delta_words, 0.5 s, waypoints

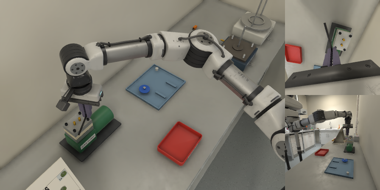R -160 678 516, 1 100 0, -98 1 19, 4. Base. Camera 866, 2 75 66, 100 -3 0

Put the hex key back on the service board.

R left 3 near 13 cw 70 close 4 B500500500
